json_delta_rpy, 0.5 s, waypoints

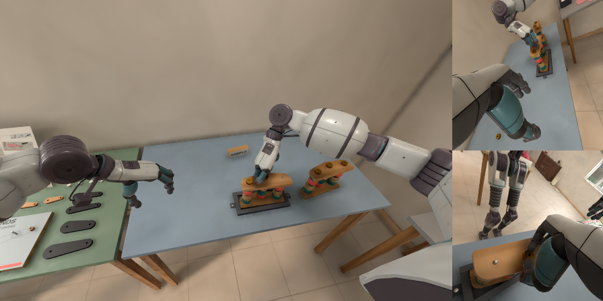R 526 -292 940, -1 -1 -100, -60 80 -1, 8, tips 24 38 132, 26 78 134, 9 54 89. L 500 118 1028, -1 0 -100, -34 94 0, 79, tips 22 -8 153, 34 -107 155, 9 -108 155. Camera 139 -23 1528, 69 -19 -70, -27 -96 0

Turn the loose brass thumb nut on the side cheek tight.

{"right": {"position": {"x": 0.7, "y": -4.1, "z": 0.0}, "rotation": {"roll": 0.7, "pitch": -0.2, "yaw": -57.6}, "grip": 0.00, "thumb": {"thumb_x": 1.4, "thumb_y": 5.3, "thumb_z": -1.2}, "index": {"index_x": 0.8, "index_y": -6.0, "index_z": -1.7}, "middle": {"middle_x": 0.0, "middle_y": 0.3, "middle_z": -7.9}}, "left": {"position": {"x": -0.3, "y": 0.3, "z": 0.1}, "thumb": {"thumb_x": 0.2, "thumb_y": 0.1, "thumb_z": 0.0}, "index": {"index_x": 0.0, "index_y": -0.2, "index_z": 0.0}, "middle": {"middle_x": 0.0, "middle_y": -0.2, "middle_z": 0.0}}}
